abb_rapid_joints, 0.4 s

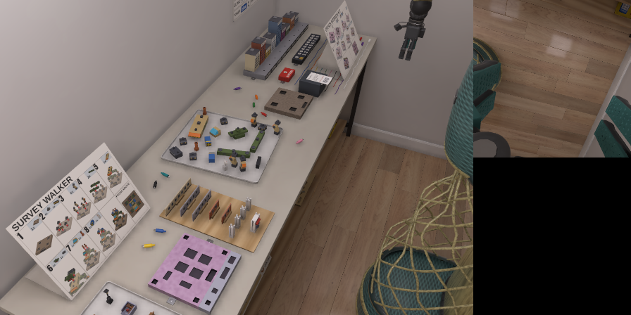R joints 147 29 -44 121 17 -18 -67, 412 -653 245, 0 0 -100, 0 -100 0, 112. Torso joints 797. Base. Camera 316 1336 1188, 33 -68 -66, -90 -45 1
MoveAbsJ [147.2,28.6,-44.1,121.0,17.2,-17.5,-67.2], vmax, fine, tool0;
g_MoveTo 111.9;
Set_torso [796.7];
Set_base [0.0,0.0,0.0];

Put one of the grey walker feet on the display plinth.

MoveAbsJ [146.6,28.3,-43.7,120.6,17.4,-17.8,-66.9], vmax, fine, tool0;
Set_base [11.0,0.0,0.4];
